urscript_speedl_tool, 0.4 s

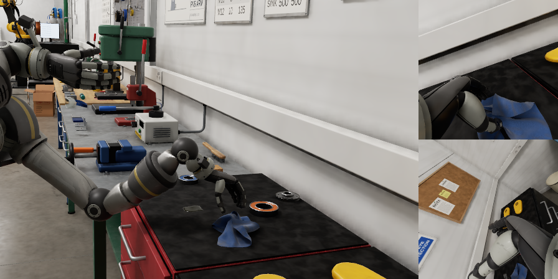R -214 59 967, 82 -14 56, 57 31 -76, 81, tips 13 -10 103, 18 89 104, 3 90 105, -11 90 102, -24 88 86. L 84 451 1177, 27 92 -29, -86 10 -50, 48, tips 13 -9 104, 18 -69 106, 3 -70 105, -10 -71 102, -23 -72 91. Camera 525, 1 22 98, 100 -4 0

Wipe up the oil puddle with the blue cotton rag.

speedl(in_tool([0.000, 0.000, 0.000, 0.00, 0.00, 0.00]), a=5) # right
rq_move(0) # right
set_thumb([0.000, 0.000, 0.000]) # right
set_index([0.000, 0.000, 0.000]) # right
set_middle([0.000, 0.000, 0.000]) # right
set_ring([0.000, 0.000, 0.000]) # right
set_little([0.000, 0.000, 0.000]) # right
speedl(in_tool([-0.012, 0.004, 0.111, 0.00, 0.00, 0.00]), a=5) # left
rq_move(144) # left
set_thumb([0.002, -0.034, -0.003]) # left
set_index([0.000, 0.016, -0.002]) # left
set_middle([0.000, 0.008, -0.003]) # left
set_ring([0.000, 0.019, 0.000]) # left
set_little([0.000, 0.017, 0.000]) # left
